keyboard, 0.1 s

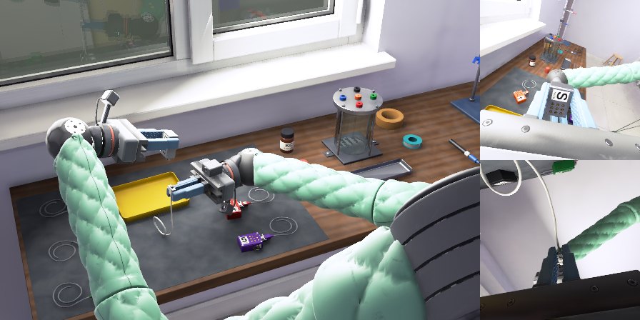R -141 810 1020, -80 -10 -59, 59 2 -80, 10. L -151 694 1055, 82 30 48, 53 -8 -85, 34. Camera 951, 0 58 82, 100 0 0

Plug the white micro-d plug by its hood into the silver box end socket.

R> r5 w2 k2 e1 j1 x10 L> d4 s2 x34
